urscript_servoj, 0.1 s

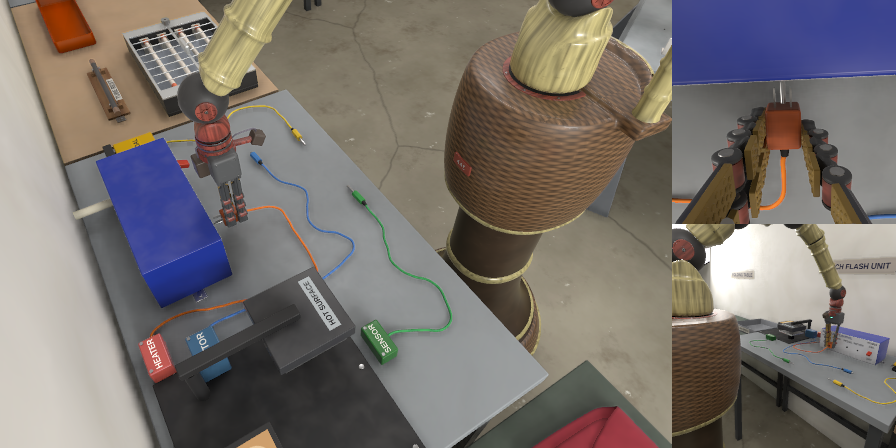R joints 8 47 22 71 1 39 -15, 715 -94 62, 1 1 -100, 11 -99 0, 27. Torso joints 373. Base. Camera 787 594 802, -26 -58 -77, -91 42 -1
servoj([0.1403, 0.8203, 0.3918, 1.2403, 0.0114, 0.6758, -0.2548])
rq_move(203)
set_torso([0.373])
set_base([0.000, 0.000, 0.0000])

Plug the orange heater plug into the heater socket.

servoj([0.1384, 0.8288, 0.3864, 1.2292, 0.0112, 0.6848, -0.2614])
rq_move(222)
set_base([0.000, 0.000, -0.0002])
